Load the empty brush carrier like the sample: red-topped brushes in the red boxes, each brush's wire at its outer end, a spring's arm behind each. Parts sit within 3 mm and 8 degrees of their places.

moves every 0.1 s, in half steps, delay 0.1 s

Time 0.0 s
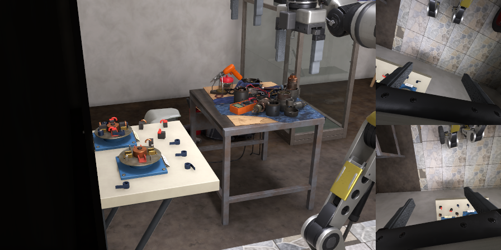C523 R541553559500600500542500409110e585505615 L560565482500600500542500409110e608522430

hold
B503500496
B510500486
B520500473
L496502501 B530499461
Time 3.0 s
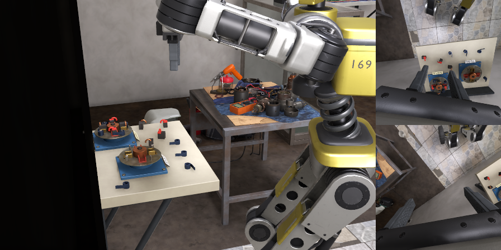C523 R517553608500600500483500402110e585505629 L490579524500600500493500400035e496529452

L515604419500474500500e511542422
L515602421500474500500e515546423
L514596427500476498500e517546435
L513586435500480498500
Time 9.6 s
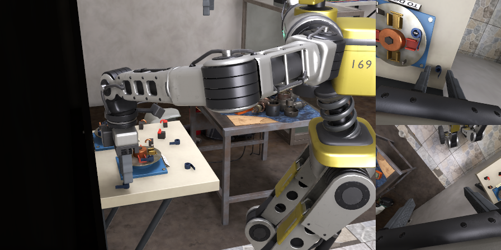C523 R517553608500600500483500402110e585505629 L463620456500600500529500404035e515551408

L500530500500504500500
L500526500
L500516500
hold
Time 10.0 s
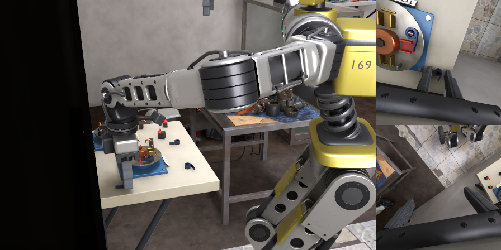C523 R517553608500600500483500402110e585505629 L463625456500600500527500404028e514551409

L500502500500500500472
hold
hold
hold
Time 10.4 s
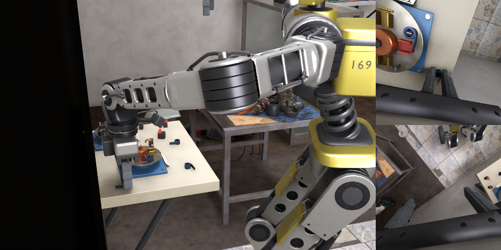C523 R517553608500600500483500402110e585505629 L463626456500600500527500404015e514551409

L500496500
L500474500
L500452500500502500500
L501450504500512500500
L499458510500526500500
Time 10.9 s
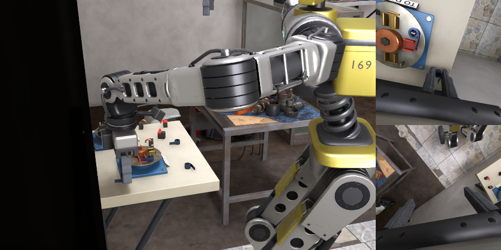C523 R517553608500600500483500402110e585505629 L463620456500600500527500404015e515550409

L498466514500540500500
L497474521500552500500
L497482525500564500500
L498488527500572500500e482490519
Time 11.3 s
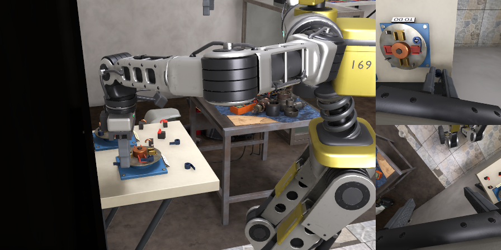C523 R517553608500600500483500402110e585505629 L463612460500600500498500400015e514548410

L498494529500576500500e482492519
L496496529500578500500e481496521
L496502529500578500500e484498518
L496504529500576500500
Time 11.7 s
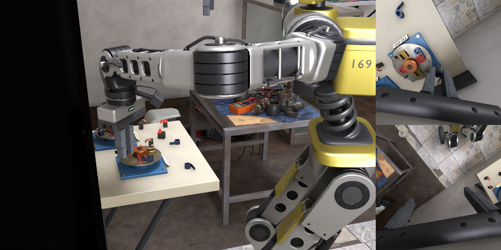C523 R517553608500600500483500402110e585505629 L462611466500600500444500417015e511546413

L497504525500568500500
L499506520500558500500
L498506516500544500500
L498506512500532500500
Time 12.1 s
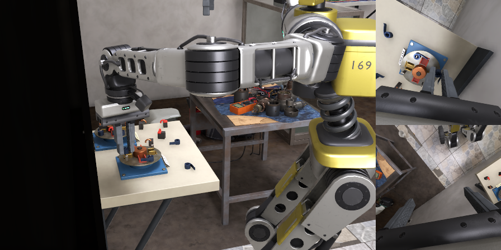C523 R517553608500600500483500402110e585505629 L462612471500600500410500457015e508547417

L499504506500518502500
hold
L500498500500500500500
hold
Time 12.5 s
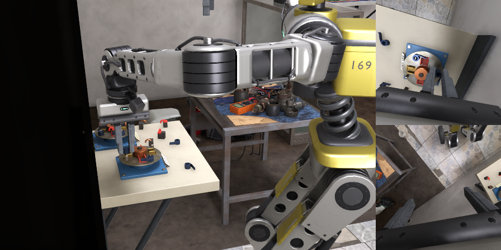C523 R517553608500600500483500402110e585505629 L461612473499600500404499471015e507548418

L500500500
L502506500
L502512500
L500514500
